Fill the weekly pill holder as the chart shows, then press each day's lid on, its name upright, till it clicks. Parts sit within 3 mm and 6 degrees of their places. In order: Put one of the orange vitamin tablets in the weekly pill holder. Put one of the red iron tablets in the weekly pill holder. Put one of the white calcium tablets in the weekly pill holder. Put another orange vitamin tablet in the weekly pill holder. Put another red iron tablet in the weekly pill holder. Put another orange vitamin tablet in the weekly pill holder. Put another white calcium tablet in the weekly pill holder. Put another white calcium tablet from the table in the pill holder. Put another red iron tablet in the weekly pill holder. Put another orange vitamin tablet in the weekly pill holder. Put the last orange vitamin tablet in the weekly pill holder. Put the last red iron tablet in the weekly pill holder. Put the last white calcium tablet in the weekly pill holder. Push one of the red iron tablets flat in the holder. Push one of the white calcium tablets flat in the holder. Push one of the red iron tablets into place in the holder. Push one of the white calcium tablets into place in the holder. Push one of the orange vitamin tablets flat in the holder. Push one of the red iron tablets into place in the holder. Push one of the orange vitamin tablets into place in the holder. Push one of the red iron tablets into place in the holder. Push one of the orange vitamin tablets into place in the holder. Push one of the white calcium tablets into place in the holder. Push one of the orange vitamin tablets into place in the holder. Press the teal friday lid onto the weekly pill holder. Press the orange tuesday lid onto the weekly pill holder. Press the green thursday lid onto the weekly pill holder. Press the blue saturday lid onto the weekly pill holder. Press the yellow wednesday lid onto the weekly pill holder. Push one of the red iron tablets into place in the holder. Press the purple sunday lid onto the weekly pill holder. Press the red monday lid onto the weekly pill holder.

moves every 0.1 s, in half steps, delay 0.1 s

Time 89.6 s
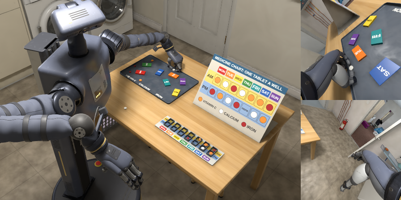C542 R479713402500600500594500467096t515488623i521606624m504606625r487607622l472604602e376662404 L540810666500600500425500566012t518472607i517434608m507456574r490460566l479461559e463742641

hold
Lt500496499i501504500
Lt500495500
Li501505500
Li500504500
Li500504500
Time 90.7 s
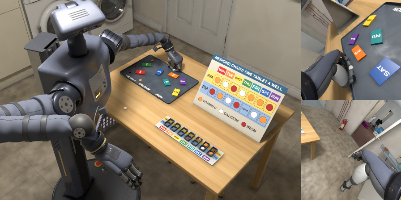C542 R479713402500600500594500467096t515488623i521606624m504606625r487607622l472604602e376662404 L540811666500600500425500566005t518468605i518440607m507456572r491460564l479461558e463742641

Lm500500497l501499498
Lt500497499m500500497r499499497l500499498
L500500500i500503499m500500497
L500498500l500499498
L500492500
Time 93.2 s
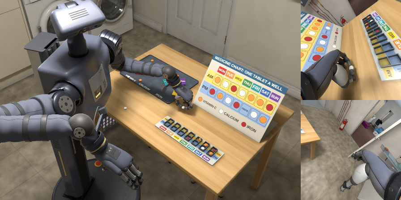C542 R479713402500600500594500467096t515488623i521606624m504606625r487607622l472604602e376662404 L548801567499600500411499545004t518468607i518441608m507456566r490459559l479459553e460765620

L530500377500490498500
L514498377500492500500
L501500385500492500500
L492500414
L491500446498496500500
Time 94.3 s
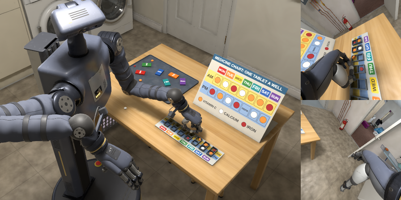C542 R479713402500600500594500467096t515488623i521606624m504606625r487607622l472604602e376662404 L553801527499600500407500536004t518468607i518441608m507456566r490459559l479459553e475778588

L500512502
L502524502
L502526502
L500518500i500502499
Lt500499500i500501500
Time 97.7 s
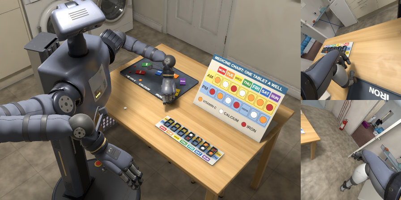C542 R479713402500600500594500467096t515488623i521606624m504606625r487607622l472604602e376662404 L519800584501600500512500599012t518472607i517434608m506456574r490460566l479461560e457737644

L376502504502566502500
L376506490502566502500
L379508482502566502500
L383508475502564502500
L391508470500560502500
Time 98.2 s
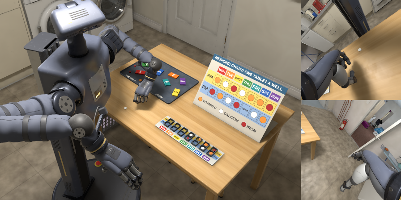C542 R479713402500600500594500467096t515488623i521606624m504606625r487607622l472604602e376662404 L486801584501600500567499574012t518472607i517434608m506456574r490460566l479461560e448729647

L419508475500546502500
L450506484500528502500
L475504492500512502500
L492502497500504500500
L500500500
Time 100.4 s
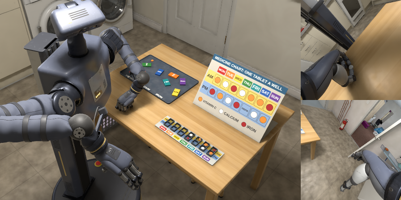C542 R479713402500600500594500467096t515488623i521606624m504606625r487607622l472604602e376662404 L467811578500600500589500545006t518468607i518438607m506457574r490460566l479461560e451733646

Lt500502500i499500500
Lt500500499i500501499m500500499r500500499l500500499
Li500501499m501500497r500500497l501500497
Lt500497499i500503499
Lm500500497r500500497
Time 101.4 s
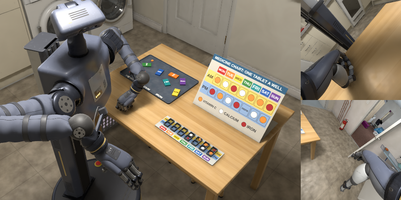C542 R479713402500600500594500467096t515488623i521606624m504606625r487607622l472604602e376662404 L467811578500600500589500545004t517467606i518440607m506456568r490459560l479460555e451733646

L500498500
L500492500
L502484498i501504499r500499499
L506476489500494500500
L514472474500484502500
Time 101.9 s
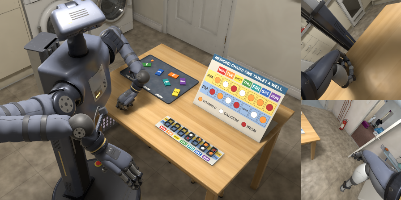C542 R479713402500600500594500467096t515488623i521606624m504606625r487607622l472604602e376662404 L468809578501600500589500545004t517467606i518441608m507456566r490458559l479460554e452732646

L528468450500470502500
L544468428500458500500
L558474416500450500500e505574460
L567484412500444500500e506584448
L577492415500442500500e512582441
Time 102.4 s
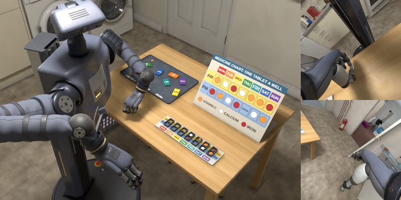C542 R479713402500600500594500467096t515488623i521606624m504606625r487607622l472604602e376662404 L479801561500600500568500573004t517467606i519441608m507456566r490458559l479460554e453742641

L582498420500442500500e516576438
L587500427500442498500e519570436
L592500434498442498500e521564435
L598500443498442498500e523556433
L601500450500442500500e525550431
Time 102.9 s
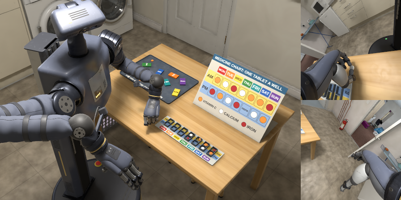C542 R479713402500600500594500467096t515488623i521606624m504606625r487607622l472604602e376662404 L502801541500600500520500598004t517467606i519441608m507456566r490458559l479460554e458762624

L606500459500442500500e529542432
L609502467500442498500e529536434
L609502475500442498500e531530436
L602500482500446498500e530524440
L579500491500460498500e524516453
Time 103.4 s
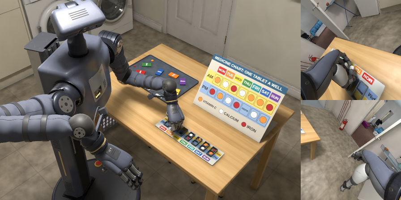C542 R479713402500600500594500467096t515488623i521606624m504606625r487607622l472604602e376662404 L531801531499600500467500594004t517467606i519441608m507456566r490458559l479460554e467773606

L551502498500474498500
L524502502500486498500
hold
L500500502
hold
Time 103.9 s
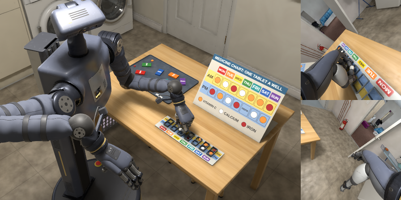C542 R479713402500600500594500467096t515488623i521606624m504606625r487607622l472604602e376662404 L540801530500600500451500587004t517467606i519441608m507456566r490458559l479460554e471776598

hold
hold
L502514500
L504526501
L504526501
L502518500t501498499i500502498
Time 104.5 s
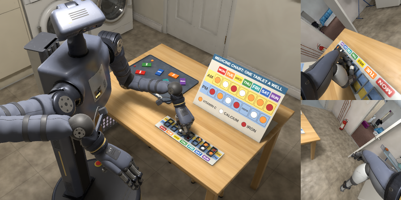C542 R479713402500600500594500467096t515488623i521606624m504606625r487607622l472604602e376662404 L541804530500600500452500588004t517467606i519441608m507456566r490458559l479460554e470776598

Lt500499500i500501500
Lt500501500i500499500
L500500500t500503500i500498500
Lt500504501i500496500
Lt500504500i500494500m500500502r500501501l500500501
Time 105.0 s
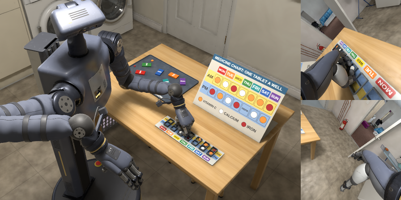C542 R479713402500600500594500467096t515488623i521606624m504606625r487607622l472604602e376662404 L541806530500600500452500588005t517468607i519440608m507456566r490458559l479460554e470776598

Li499495500m500500505r500501504l500501502
Lt500501499m500500506r500501505l501502503
Lm500500505l501502503
Lm500500503r500501503l500500502
Lr500500502l500500502
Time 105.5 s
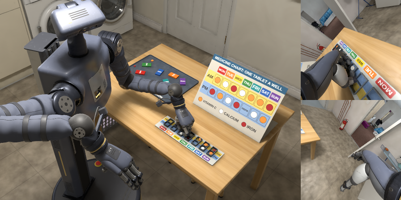C542 R479713402500600500594500467096t515488623i521606624m504606625r487607622l472604602e376662404 L541806530500600500452500588012t518472606i517434608m506457573r490460564l479462557e470776598

Lm500500501r500500502
hold
Lt500499500l500499501
L500492502t500497499i500503499m500500499r500500499l500499500
L499484504t500498500i500502500m500500501r500500501l500499501
L498476514500496500500i500502499m499500500r499500500l501500500
L493474529500490500500i500501500m500500501r500500501l500500501
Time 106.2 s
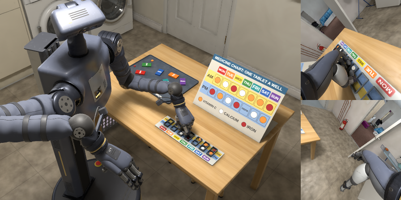C542 R479713402500600500594500467096t515488623i521606624m504606625r487607622l472604602e376662404 L541804531500600500451500587009t518470606i518436608m507457574r490460566l479461559e470776599

L488484559500480500500t500499499i500502499m500500499r500500499l501500500
L484494587500472500500t500498499i500503499m500500497r500500497l500500498e437490540
L477500606500466500500t500500501i500500501m500500501r499500500l500500501e420486544
L473500615500462500500t500501501i500499501r500500501l500500501e412482542
L471500617500462500500e409476536
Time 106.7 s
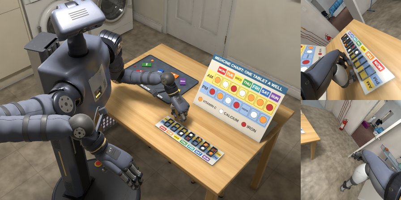C542 R479713402500600500594500467096t515488623i521606624m504606625r487607622l472604602e376662404 L537801552500600500432500573007t518469606i518438608m506457573r490460565l479461559e458773607

L469500614502462500500
L467502614502460500500
L465502614500460500500
L463500614500462500500
L459500613502462500500e424476492
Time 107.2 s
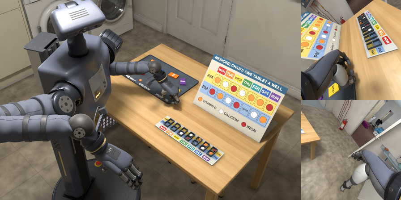C542 R479713402500600500594500467096t515488623i521606624m504606625r487607622l472604602e376662404 L528801583500600499410501544008t518470606i518436608m506457575r490460566l479461560e433766614

L457502613502462502500e430478484
L456502610500462502500
L454502610500462500500
L452500610502460500500
L450500609502460500500
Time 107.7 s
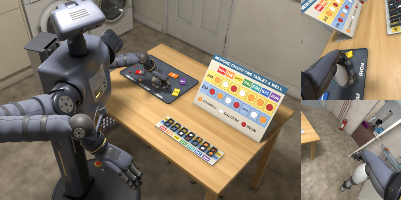C542 R479713402500600500594500467096t515488623i521606624m504606625r487607622l472604602e376662404 L517801611500600499401500513008t518470606i518436608m506457575r490460566l479461560e415759611

L446502607502462500500
L444502606502462500500
L442500604500462500500
L440500604500462500500
L439500601500460500500
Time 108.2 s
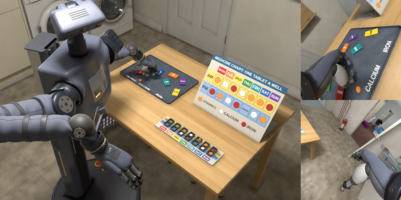C542 R479713402500600500594500467096t515488623i521606624m504606625r487607622l472604602e376662404 L500801643500600499404500473008t518470606i518436608m506457575r490460566l479461560e404754607

L437502601502460502500e492500489
L435504599502462502500
L435506597502462500500
L437506589502464500500
L451504567500474500500
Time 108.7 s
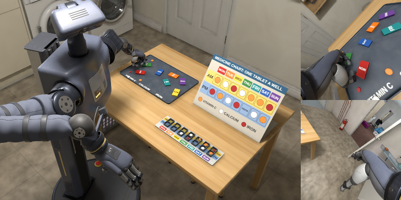C542 R479713402500600500594500467096t515488623i521606624m504606625r487607622l472604602e376662404 L485801667500600500418500443008t518470606i518436608m506457575r490460566l479461560e402752605

L469504543500484500500
L487502520502492500500
hold
hold
hold
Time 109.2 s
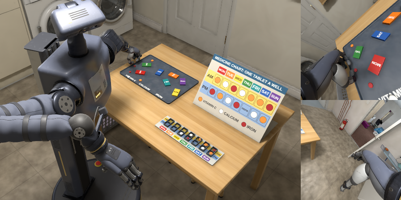C542 R479713402500600500594500467096t515488623i521606624m504606625r487607622l472604602e376662404 L477802677500600500426500432008t518470606i518436608m506457575r490460566l479461560e402752606

L500500500
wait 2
L498518500
L498536500
L498538498
L498528500
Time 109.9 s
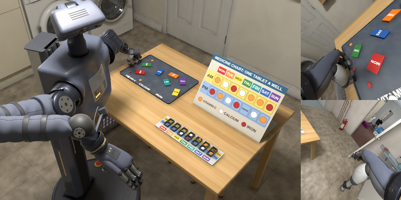C542 R479713402500600500594500467096t515488623i521606624m504606625r487607622l472604602e376662404 L477806677500600500426500432008t518470606i518436608m506457575r490460566l479461560e403753605

L500518500
L500512500
hold
hold
Lt500496500i500504500
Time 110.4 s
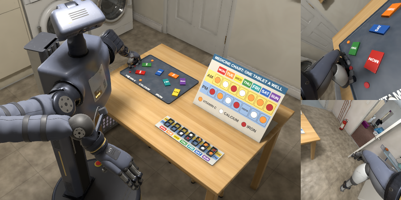C542 R479713402500600500594500467096t515488623i521606624m504606625r487607622l472604602e376662404 L477810677500600500426500432008t518470606i518437608m506457575r490460566l479461560e404755604

Lt500495500i500505500
hold
Li501504501
Lt500502500i500501500m500500499
Lt500500498i500502498m500500497r500500498l500500498
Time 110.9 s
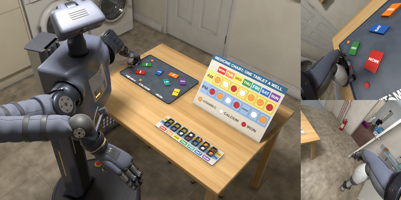C542 R479713402500600500594500467096t515488623i521606624m504606625r487607622l472604602e376662404 L477810677500600500426500432002t517466607i518441608m506457575r490460566l479461560e404755604

Lr500500497
Lt500497498i500503499m500500497l501500497
Li500502500m500500497r500500497
Lt500498500m500500497r500500497l501499498
Lm500500497l500500498
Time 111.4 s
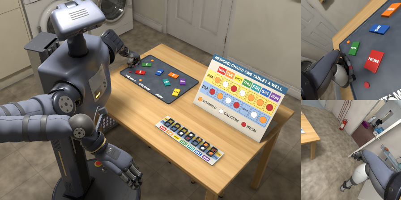C542 R479713402500600500594500467096t515488623i521606624m504606625r487607622l472604602e376662404 L477811677500600500426500432002t517466605i518442607m507457570r490460562l479461557e404755604

Li500503500m500500497r500499498l500500498
Li500502500m500499498l500499498
L500500500m500499500l500499499
L500498500
L500492500l500500501
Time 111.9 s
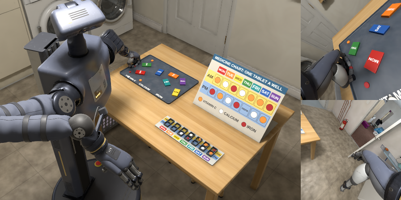C542 R479713402500600500594500467096t515488623i521606624m504606625r487607622l472604602e376662404 L477810677500600500426500432002t517466606i518442608m507456567r490459560l479460554e404755604

L502484498
L506476487500502500500
L515470470500506500500
L528466442500512500500
L541468413500518500500
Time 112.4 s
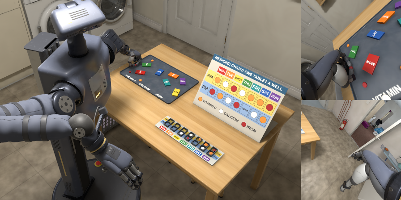C542 R479713402500600500594500467096t515488623i521606624m504606625r487607622l472604602e376662404 L479805673500600500424500435002t517466606i518442608m507456568r490459560l478460555e402753604

L550480395500522500500
L555492387498524500500
L557498386498524500500
L557500386498524500500t501497499i501503498
L557500386500524500500l500500499e519528473
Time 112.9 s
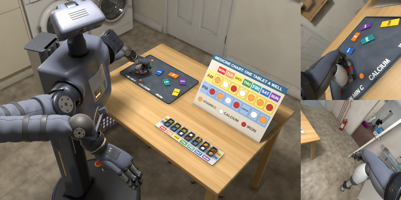C542 R479713402500600500594500467096t515488623i521606624m504606625r487607622l472604602e376662404 L493801644500600500412500452002t517466606i518442608m507456568r490459560l478460555e401756597

L557500386500526500500m500500499e524532476
L559500386498526500500r499499499e526524492
L561500388498524500500e523506532
L565498389500524500500i500503499e529492572
L565500389500524500500e549494585
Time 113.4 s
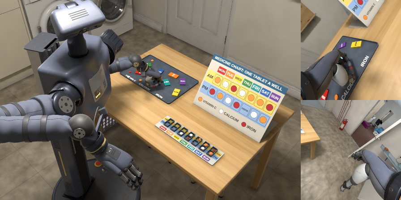C542 R479713402500600500594500467096t515488623i521606624m504606625r487607622l472604602e376662404 L509801613500600500404500473002t518466606i519442607m507456567r490458559l478460554e406762595

L565502391498524500500e568518554
L566502391498524500500
L570500392498524500500
L570498392500524500500
L568498392500526500500
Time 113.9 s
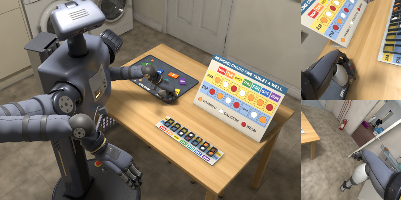C542 R479713402500600500594500467096t515488623i521606624m504606625r487607622l472604602e376662404 L528801583500600500400500495002t518466606i518442608m507456567r490458559l478460554e425769605

L565498391498526500500
L557500388498524500500
L548500382498524500500
L534500380500524500500
L523500386500522500500
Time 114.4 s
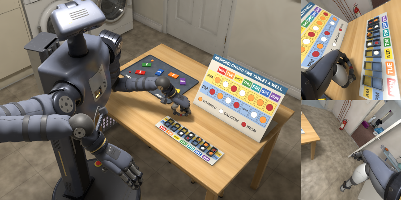C542 R479713402500600500594500467096t515488623i521606624m504606625r487607622l472604602e376662404 L543801552500600500402500519002t518466606i518442608m507456567r490458559l478460554e451778595

L510500413498516500500
L503498444498512500500
L498500473
hold
hold
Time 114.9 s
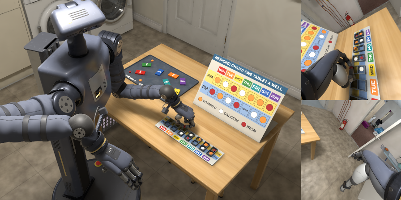C542 R479713402500600500594500467096t515488623i521606624m504606625r487607622l472604602e376662404 L545801535500600500405499530002t518466606i518442608m507456567r490458559l478460554e461781585

hold
hold
L500512500e500496514
L500524500e497496518
L500526500
L500518500t500498499
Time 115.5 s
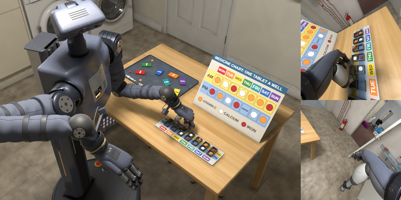C542 R479713402500600500594500467096t515488623i521606624m504606625r487607622l472604602e376662404 L545803535500600500404500530002t518466606i518442608m507456567r490458559l478460554e461780587

L500510500t500499500i500501500
Lt500501500i500499500
Lt500502500i500497500
Lt500504500i499496500
Lt500503500i499495500m500500502r500501502l500500501
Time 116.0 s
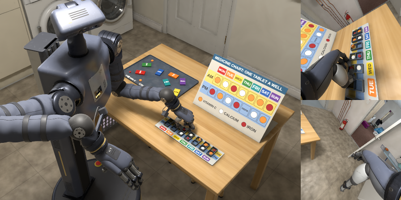C542 R479713402500600500594500467096t515488623i521606624m504606625r487607622l472604602e376662404 L545806535500600500404500530003t518467606i518442608m507456567r490458559l478460554e460780588

Lm500500503r500500502l500500502
Lr500500502
Lr500500502
Ll501501501
hold
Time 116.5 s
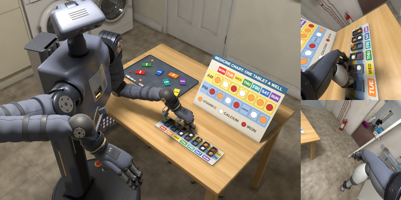C542 R479713402500600500594500467096t515488623i521606624m504606625r487607622l472604602e376662404 L545806535500600500404500530009t518470606i518437608m507456569r490458562l478460556e460780588

hold
L500492500t500502500i500498500m500501502r500501501l500500501
L500482502m500501504r500500502l500500502
L500476514r500500502
L499474532500498500500r500500502
